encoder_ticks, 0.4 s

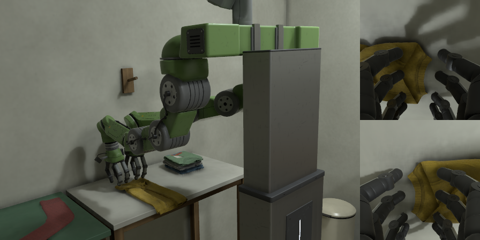R joints -22 60 4 21 153 105 -14, 637 53 33, -7 8 -99, -100 -5 6, 46, tips 18 -31 147, 18 31 147, -18 31 147, -18 -31 147. L joints -3 33 27 37 49 -125 -130, 634 144 33, -6 -9 -99, 100 4 -6, 47, tips 18 31 147, 18 -31 147, -18 -31 147, -18 31 147. Torso joints 686. Base. Camera -649 823 579, 76 -62 -20, -64 -77 -4
1799,2728,2099,2288,3785,3244,1886,46,18,-31,147,18,31,147,-18,31,147,-18,-31,147,2012,2428,2358,2469,2608,627,573,47,18,31,147,18,-31,147,-18,-31,147,-18,31,147,686,0,0,2048

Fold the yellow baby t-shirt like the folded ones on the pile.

1800,2760,2054,2276,3804,3204,1902,46,19,-31,147,18,32,147,-18,30,147,-18,-31,147,2011,2433,2342,2470,2594,649,559,47,18,32,147,18,-31,147,-18,-32,147,-18,31,147,686,0,0,2048
